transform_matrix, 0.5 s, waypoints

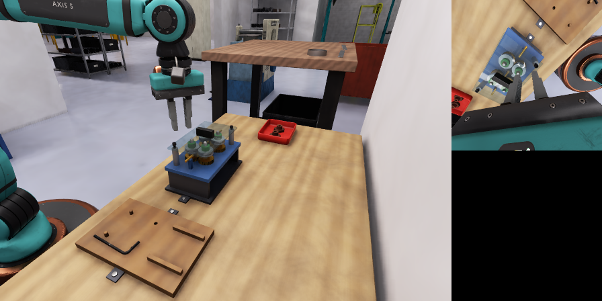R 673 160 183, 0 0 -100, -70 -71 0, 23. Camera 952 -309 412, -29 82 -49, 94 33 0
matrix: 0.712 -0.702 -0.003 0.673 -0.702 -0.712 0.002 0.160 -0.003 0.001 -1.000 0.183; gripper: 0.023

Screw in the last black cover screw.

matrix: 1.000 0.000 -0.005 0.659 0.000 -1.000 -0.007 0.138 -0.005 0.007 -1.000 0.166
